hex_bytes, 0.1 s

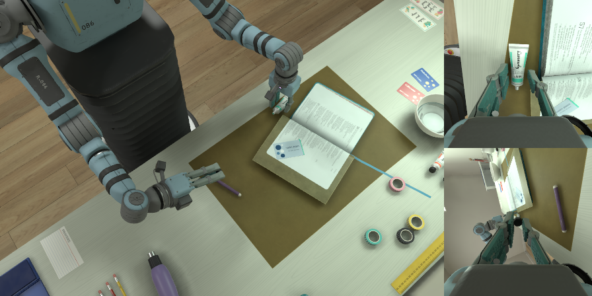R -35 938 353, 77 40 49, -40 91 -12, 16. L 176 1050 639, 4 100 -3, 78 -5 -63, 38. Camera 1084, -1 91 42, 100 1 0

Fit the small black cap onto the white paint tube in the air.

800800800800800800E6780280981D8197F97FFAF3
